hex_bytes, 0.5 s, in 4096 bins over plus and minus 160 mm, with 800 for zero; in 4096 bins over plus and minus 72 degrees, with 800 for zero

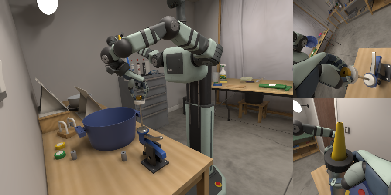R -138 -49 916, 70 64 -33, -44 1 -90, 46, tips 13 9 104, 17 67 105, 4 68 105, -11 64 102. L -45 142 598, 0 100 1, -99 0 -12, 22, tips 14 -21 104, 21 -55 105, 5 -57 106, -8 -36 47. Base. Camera 433, -2 24 97, 100 10 0

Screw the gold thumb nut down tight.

8008058018008008009C180080080080F80980D7FC80B8128037EF7FB7FD8078088067FF1C081E7FD8858037F977280280178E8037FF80382B800800800
